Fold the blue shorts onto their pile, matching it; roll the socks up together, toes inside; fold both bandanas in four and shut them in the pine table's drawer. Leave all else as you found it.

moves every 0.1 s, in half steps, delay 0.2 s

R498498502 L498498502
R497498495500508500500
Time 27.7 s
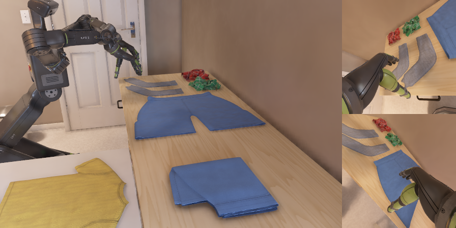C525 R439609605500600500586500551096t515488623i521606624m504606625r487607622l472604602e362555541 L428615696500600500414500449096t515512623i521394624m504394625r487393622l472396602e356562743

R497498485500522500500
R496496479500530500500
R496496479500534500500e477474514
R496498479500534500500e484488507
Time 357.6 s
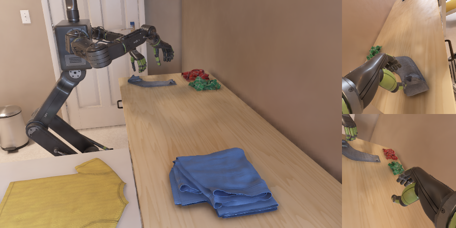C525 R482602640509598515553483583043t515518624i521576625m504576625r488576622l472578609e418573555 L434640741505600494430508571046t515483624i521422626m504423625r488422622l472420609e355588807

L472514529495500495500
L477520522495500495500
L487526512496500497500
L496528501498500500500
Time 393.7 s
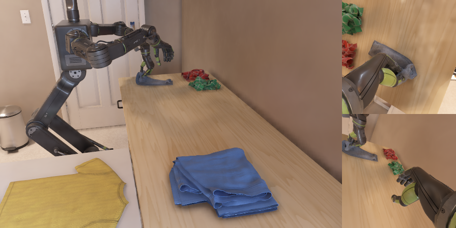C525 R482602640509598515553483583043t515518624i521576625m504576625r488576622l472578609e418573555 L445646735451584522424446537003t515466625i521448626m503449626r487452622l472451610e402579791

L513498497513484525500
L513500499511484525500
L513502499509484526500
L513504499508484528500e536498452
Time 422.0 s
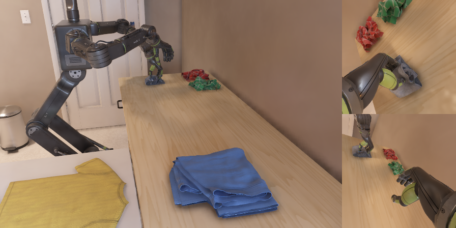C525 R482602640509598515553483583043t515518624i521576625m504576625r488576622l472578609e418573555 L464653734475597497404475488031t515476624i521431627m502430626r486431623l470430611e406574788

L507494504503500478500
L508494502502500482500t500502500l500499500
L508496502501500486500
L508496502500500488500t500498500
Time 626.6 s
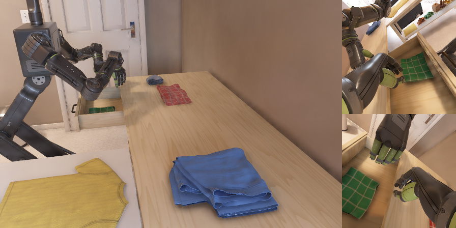C525 R413646676499600503494497600007t515535624i521555626m504558626r488556622l472560609e397619582 L383644692502600494464506593011t515466624i521439625m504442626r488439621l473440609e321621763

R566488457502510498500t500505500m500494500l500495500 L563486513500488498500t500496500i500504500m500506499r500504500l500505500
R566490459502512500500t500505500l500496500 L567488514498488500500t500496500i500504500r500504500l500504500
R567492463502514500500t500505498i500497499m500498499 L571492513498488500500t500496500i500505500m500502500r500504500
R569496465502514498500t501516494i499491497m500496498 L573496513500488498500t500495500i500505500r500504500
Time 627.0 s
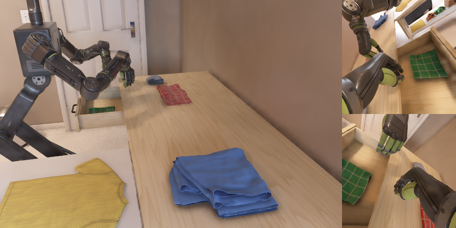C525 R426644668500600504500496600000t515539625i521551625m504552626r488551622l472555609e398617577 L395641695503600494457507590001t515462624i521444625m504449625r488443621l473445609e327621761

R568498467502514498500t502519492i499489496m500496497 L575500512500486498500t500497499i500502499m500501500r500504500
R567500471502514500500t501509497i499494498m500498499 L576500508500486498500t501486495i499507497m500504498
R565502473502514500500t501502500i499497499m500501500 L577502504500486498500t503474488i499514494m500507496
R562502476502512498500 L577502502500486498500t502481492i499510496m500505497
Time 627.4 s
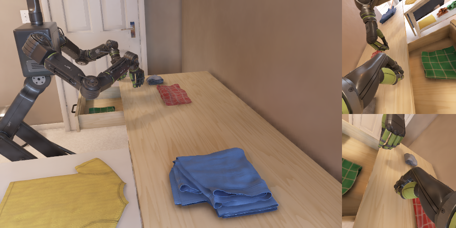C525 R441643661500600506511494599000t514544623i522551626m504550624r488551622l473553609e399614574 L411641698503600493448508585000t515459624i521447625m504450625r488448621l473447609e337622757

R560502478502512498500t501502499i500497499 L578502500500488498500t501492497i499506498m500502499
R559504480502514498500i500497499m500499500 L576502497500488498500t501500500i499502499m501500500
R557504481502514498500 L576504499500486498500t500501500i500502500
R557504483500514498500 L576504499500486498500
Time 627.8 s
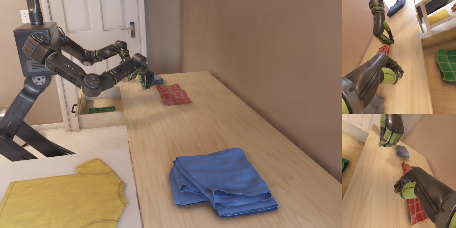C525 R456645656501600508522492597000t514542624i522551626m504551625r488551622l473553609e401612576 L431642698504600493439508579000t515456623i521447625m504451625r488449621l473447609e351621749

R554506487500514498500 L576504497500486498500
R553508491502514498500 L576506497500484498500t500498499
R552510495502514498500 L576510499500486498500
R552514497500512498500 L575514501500488498500
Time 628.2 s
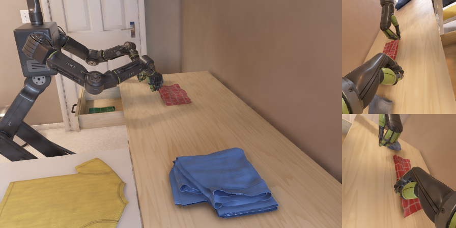C525 R467646653502600508530492595000t514542624i522551626m504550625r488551622l473553609e403610579 L446643698505600493432508573000t515457624i522447626m504450625r488449621l473447609e359619744

R549518500500512498500 L573520501500488498500i499502499
R545522501502512498500i499497499 L571526501499488496500t501497500
R541528500502512498500 L567534500499488496500
R535530501500514498500 L559536500501486496500
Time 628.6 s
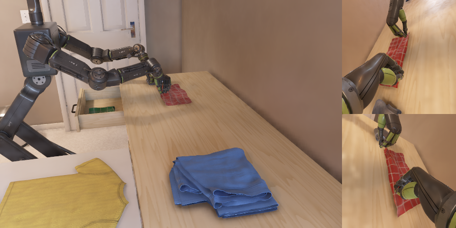C525 R479651653503600509539491592000t514542624i522551626m504550625r488551622l473553609e406607586 L463647698506600493426509566000t515458623i521447626m504450625r488449621l473447609e370614735

R518520502 L535524499
Ri500497499
hold
hold
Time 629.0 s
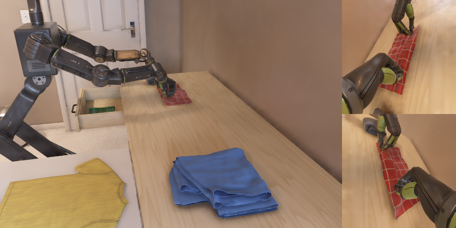C525 R485656653504599509546490588000t514542624i521551626m504550625r488551622l473553609e407606593 L473653698508600494421510561000t515457624i521447626m504450625r488449621l473447609e377609725

hold
Lt500498499
L498498502
R496498501 L496496501
hold
L496498501
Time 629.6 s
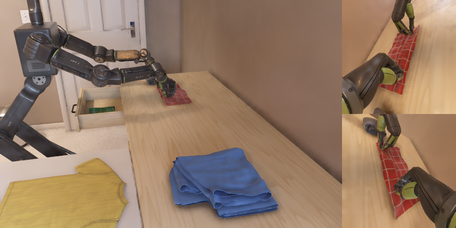C525 R485656653504599509545490588000t514542624i521551626m504550625r488551622l473553609e407606593 L473653698508599494421510561000t515457624i521447626m504450625r488449621l473447609e377610725

hold
hold
R496502499 L500502500
R496506499 L504508503t500497499
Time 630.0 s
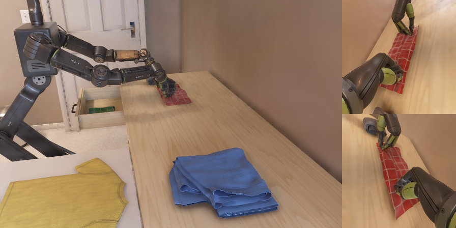C525 R485656653504599509545490589000t514542624i521551626m504550625r488551622l473553609e407606593 L473653699508599494421510561000t515457624i521447626m504450625r488449621l473447609e377610726

R496510499 L504510503
R498510500 L504512503500498500500m500502500r500504500l500503500
R496510499500502500500 L504510503t502485494i499509496m500505498l500504500
R496510499 L504510503t504473487i499516493m500509496
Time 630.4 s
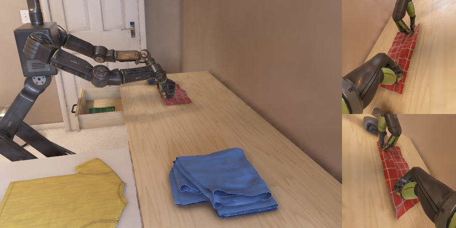C525 R485658653504599509545490588000t514542624i521551626m504550625r488551622l473553609e407606593 L474655699508599494421510561000t515457624i521447626m504450625r488449621l473447609e378609724

L502504500t505467482i499519491m501510495
Rt502516494i499489496m501497498r500496500l500496500
Rt504528486i498482492m501493496 L496498501500500500500
Rt505533482i497479490m501491496 L496498501i499522490
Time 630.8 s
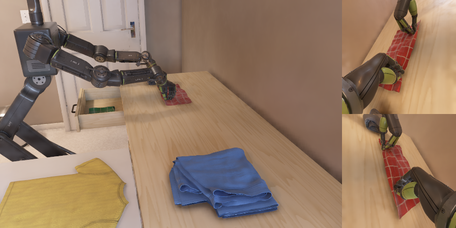C525 R485660653504599509546490588000t514542624i521551626m504550625r488551622l472553609e406607594 L476658699508599494421510560000t515451622i522447626m505454624r488453621l473451609e379608722

Rm500492496 Lm499508495
hold
Rm501491495
R498500502i497479490 L496498499
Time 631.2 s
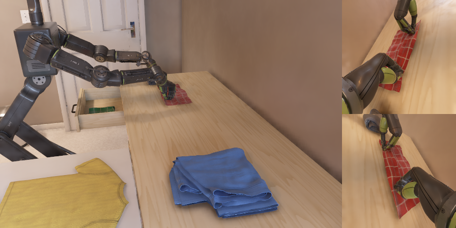C525 R485660653504599509546490588000t513547622i522550625m504550625r488547622l472549609e406607594 L475658700508599494421510560000t517451622i521445626m507453625r488453621l473451609e379608722

R498502502t506529484 L496500499
R496502501500500498500m500490495 L496502499
R496502499 L496504499
Rt506530483
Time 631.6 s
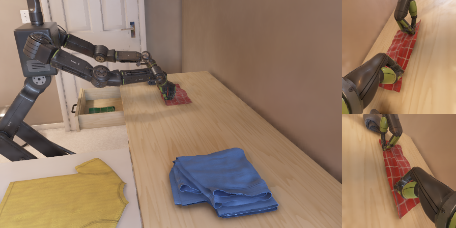C525 R485661653504599509546490588000t513547622i522549625m506551625r488547622l472549609e406607594 L475658700508599494421510560000t517451622i521445626m507453625r488453621l473451609e379608722

R498502500m499489494 L496504499
R500502502
R498504502
hold
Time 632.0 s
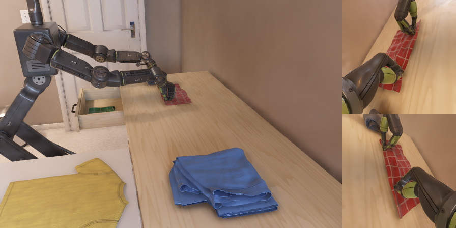C525 R485662653505599509546489588000t513547622i521549625m506551626r488547622l472549609e406608594 L476658700508599494421511560000t517451622i521445626m507453625r488453621l473451609e379608722

hold
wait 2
R498504498
hold
hold
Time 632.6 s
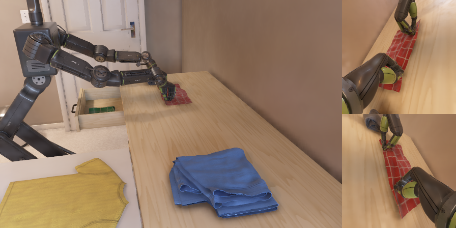C525 R485662653505599510546489588000t513547622i521549625m505550625r488547622l472549609e406608595 L476658700509599494421511560000t517451622i521445626m507453625r488453621l473451609e379608722

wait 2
R495504497 L494504499
R487504495 L486504497
R479504494 L478504496
R475504493 L474504497
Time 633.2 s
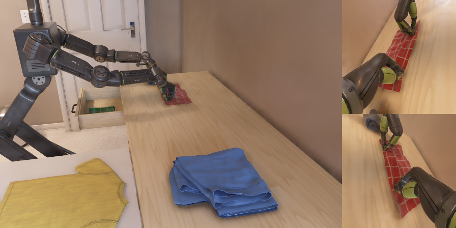C525 R485662653505599510546489588000t513547622i521549625m505550625r488547622l472549609e406608595 L475658699509599494421511560000t517451622i521445626m507453625r488453621l473451609e379608722

R475506495 L475504495
R475506495 L476506497
R475506495 L477506495
R475506493 L476506497
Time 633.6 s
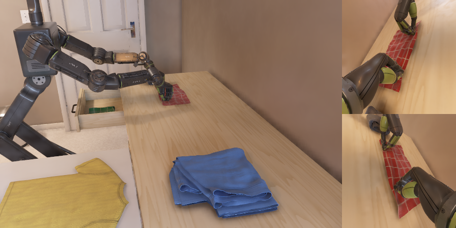C525 R481662653506599510546489588000t513547622i521549625m505550625r488547622l472549609e404611589 L471658698509599494421511560000t517451622i521445626m507453625r488453621l473451609e375612726

R475506493 L475506495
R475506493 L475506495
R475506495 L474506497500500502500
R475508495 L476506497
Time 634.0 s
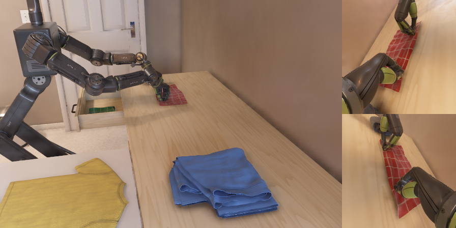C525 R476662651506599510546489588000t513547622i521549625m505550625r488547622l472549609e402614584 L467658697509599494421511560000t517451622i521445626m507453625r488453621l473451609e372616729

R475508495 L476506497
R475508493 L477506495
R479508494 L478506496
R484508497
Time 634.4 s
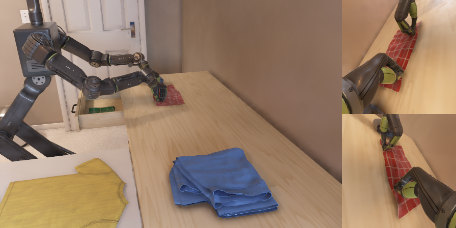C525 R472662651506599510546488588000t513547622i521549625m505550625r488547622l472549609e399616580 L463658697509599494421511560000t517451622i521445626m507453625r488453621l473451609e368619731

L492506500
hold
hold
hold
hold
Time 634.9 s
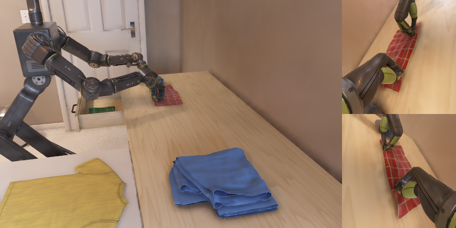C525 R470662650506599510546488588000t513548622i521549625m505550625r488547622l472549609e398617578 L461658696509599493421511560000t517451622i521445626m507453625r488453621l473451609e366620732

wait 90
R491506496 L492506500
R485506495 L484506499
R479508494 L478506497
R477508495 L477506495
R477506495 L475506495
R477506495 L476506497
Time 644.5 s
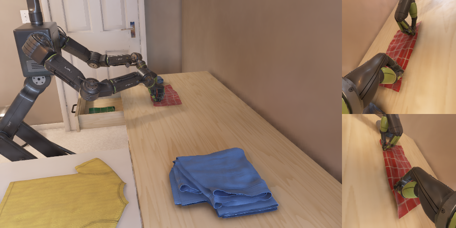C525 R468662650506599510546488588000t513548622i521549625m505550625r488547622l472549609e397618577 L459658696509599494421511560000t517451622i521445626m507453625r488453621l473451609e365621733

R477508493 L476506497
R477508493 L477506495
R477508495 L477506495
R477506495 L477506495
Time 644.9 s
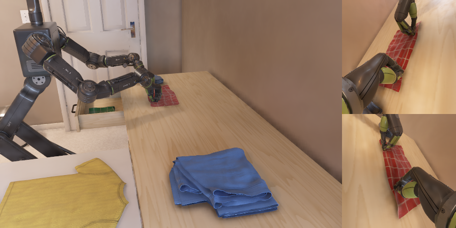C525 R465662649506599510546488588000t513548622i521549625m505550625r488547622l472549609e395619574 L455658695509599494421511560000t517451622i521445626m507453625r488453621l473451609e361623735

R477508493 L476506497
R479508494 L476506497
R477508495 L474506497
R477508495 L477506495
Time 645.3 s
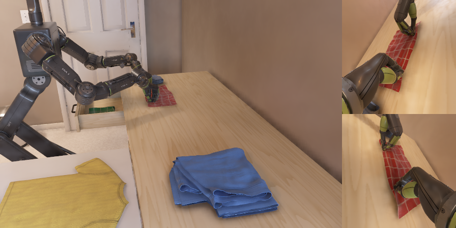C525 R461662648506599510546488588000t513548622i521549625m505550625r488547622l472549609e393620571 L451658694509599494421511560000t517451622i521445626m507453625r488453621l473451609e358625737

R477506495 L477506495500500502500
R477508493 L477506495
R480508496 L480506498
L488506500
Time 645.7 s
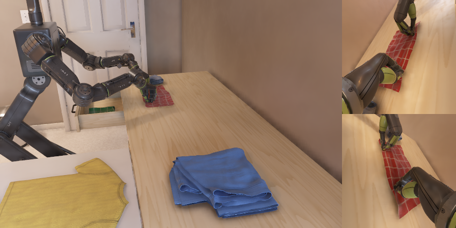C525 R457661647506599510546488588000t513548622i521549625m505550625r488547622l472549609e391621568 L447658693509599493421511560000t517451622i521445626m507453625r488453621l473451609e355626738

hold
hold
hold
hold
hold
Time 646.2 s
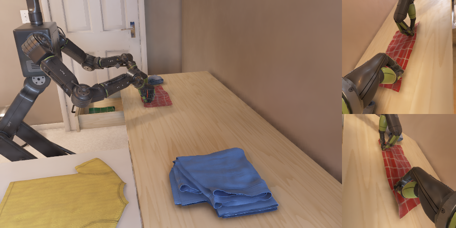C525 R455661647506599510546488588000t513548622i521549625m505550625r488547622l472549609e390622567 L444658692509599493421511560000t517451622i521445626m507453625r488453621l473451609e354627739

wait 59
R489506496 L490506500
R479506494 L480506498
R475506495 L474506497
R475506495 L475506495
R475506495 L477506495
R475506495498500502500 L477506495
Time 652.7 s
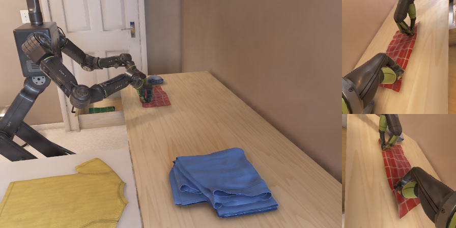C525 R453661646506599510546488588000t513548622i521549625m505550625r488547622l472549609e389622565 L442658692509599493421511560000t517451622i521445626m507453625r488453621l473451609e352628740

R475506495 L474506497
R475506495 L474506497
R475506493 L474506497
R475508493 L475506495
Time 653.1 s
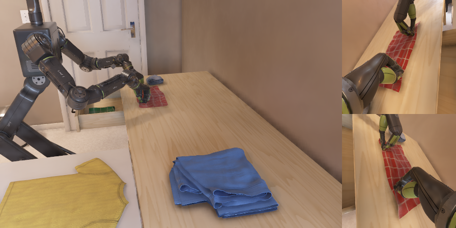C525 R448661645506599510546489588000t513548622i521549625m505550625r488547622l472549609e387623562 L438658691509599493421511560000t517451622i521445626m507453625r488453621l473451609e349629741

R475508495 L477506495
R475506495 L477506495
R475506495 L476506497
R475506493 L474506497
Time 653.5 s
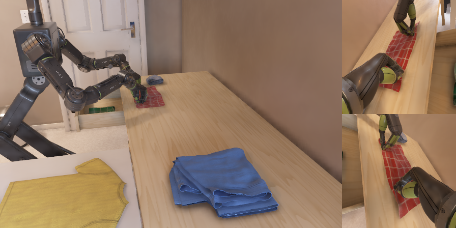C525 R443661644506599510546488588000t513548622i521549625m505550625r488547622l472549609e384623559 L433658690509599493421511560000t517451622i521445626m507453625r488453621l473451609e345631742

R475506495 L475506495
R475506495 L475506495
R475506495 L475506495
R475506493 L476506497
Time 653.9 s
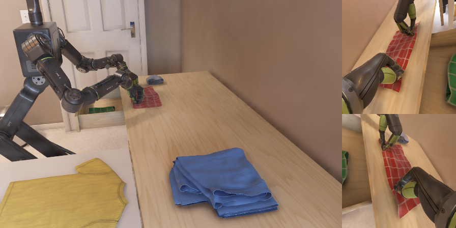C525 R440661643506599510546489588000t513548622i521549625m505550625r488547622l472549609e382624557 L429658689509599493421511560000t517451622i521445626m507453625r488453621l473451609e343631743

R480506496 L482506498
hold
hold
hold
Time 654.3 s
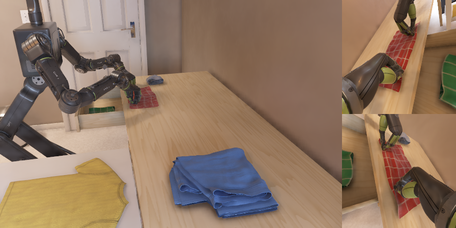C525 R436661642506599510546489588000t513548622i521549625m505550625r488547622l472549609e380624555 L425658688509599493421511560000t517451622i521445626m507453625r488453621l473451609e340632744

Le494510489
R496504499 L496504501
R496496499 L496494501
R496486499 L496486499e503502495
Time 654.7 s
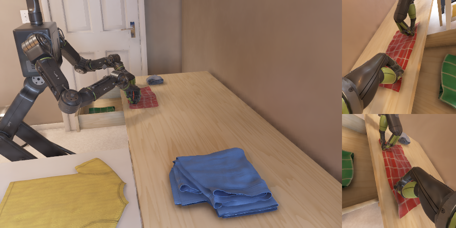C525 R436661642505599510546489588000t513548622i521549625m505550625r488547622l472549609e380624555 L425658688509599493421511560000t517451622i521445626m507453625r488453621l473451609e340633743

R496478499 L498476500e504504491
R498472500500498500500 L498472500500502500500e508502489
R504472503498488502500 L500472498502512502500e517500487
R513472507495478503500 L503472495502522502500e528496483
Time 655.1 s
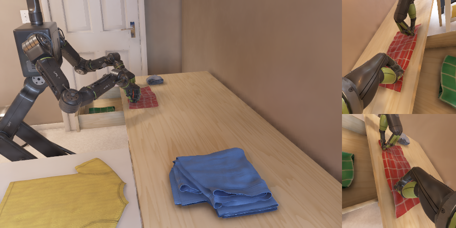C525 R435658642505599510546489588000t513548622i521549625m505551626r488547622l472549609e380623554 L425655688508599494421510560000t517451622i521445626m507453625r488453621l473451609e340634741

R524472511495474503500t503510496i499493497m499495498r500504500l500503500 L506474491503526505500e535490489
R532472513496474501500t502506497i500496498m499497499l500504500 L506474489503526505500t501481489i499517492m497504497r500496500l500496500
R536474516496474501500t502504498i500496499m499498499 L507476485503526505500t500489494i499512495m497501499
R534476515496478501500t501501498i500497499m499499499 L505478487504522503500t499498498i499507498m497499500
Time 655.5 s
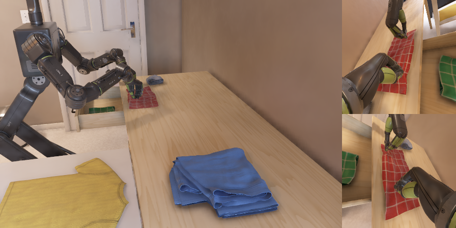C525 R439653644502600507532493594000t513547623i522551626m504551626r488549622l473550609e386619557 L426650687505600495431507572000t517451622i521445626m507453625r488453621l473451609e345633739

R518484510498488502500t500498500i500499500m499500500 L501486494502512500500t499506501i498502500m499497502
L498494498
Lt499504500
Li500502499
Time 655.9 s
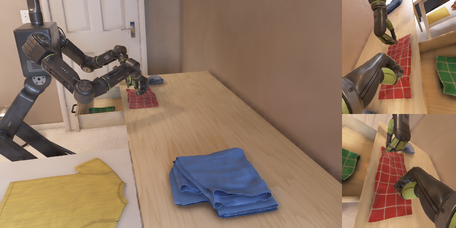C525 R445649646500600505520495598000t513545622i523551626m503551626r488551622l472553609e394616564 L427647685502600496441505580000t515453622i522446627m504453624r488449621l473447609e352629738

Rm501500500
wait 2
R500498502i500498500 L498498498
R508498510498494500500t500497500i500501500m500502500r499503500l499503501 L500498490500506500500t500503501i500498500m499496500r499497501l499497501
R518498520498488500500t500486502i500512502m499509501r500508500l499509501 L504498480500512500500t500514502i501487502m499485502r499491501l499491501
